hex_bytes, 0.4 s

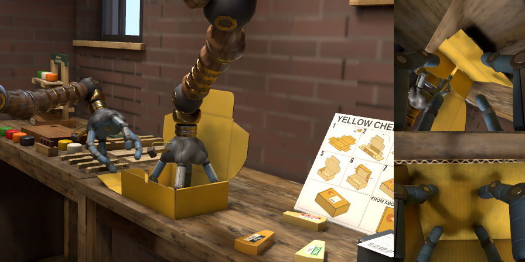R -22 433 1477, -1 100 1, 12 -1 99, 100, tips 0 -63 178, 58 0 178, 0 58 178, -60 -1 177. L -226 368 1700, 45 68 -57, -42 73 54, 104, tips 0 64 179, 60 0 179, 0 -60 179, -60 0 179. Base. Camera 452, 1 16 99, 100 -4 0

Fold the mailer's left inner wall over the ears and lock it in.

8008008008008008007A68008008008008008008008008008008008008056657E28008008008348007CF7F9800800800800800800800800800800800800
